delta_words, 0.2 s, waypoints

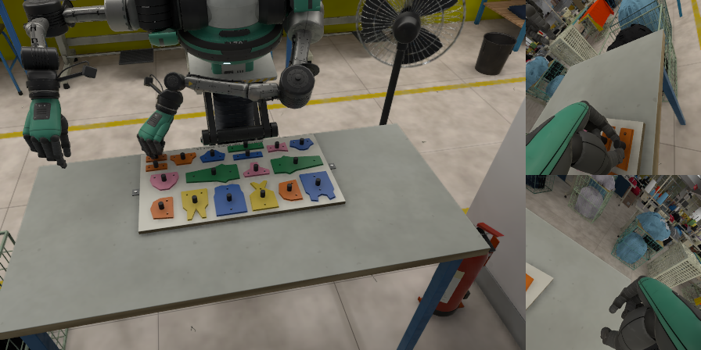R -458 608 722, 0 100 0, 11 0 -99, 12, tips 15 27 124, 15 66 126, 6 43 74, -10 40 66, -21 39 59. L -314 760 922, 1 100 0, 63 0 78, 2, tips 15 -34 124, 16 -57 126, 6 -45 63, -10 -43 56, -22 -42 51. Base. Camera 783, 0 68 74, 100 0 0

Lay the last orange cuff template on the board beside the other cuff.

R right 0t500501500i500500500m500500500l500500500 L left 1 down 2 close 2t500501500i501500500m500501500r500500500l500500500 B500500500
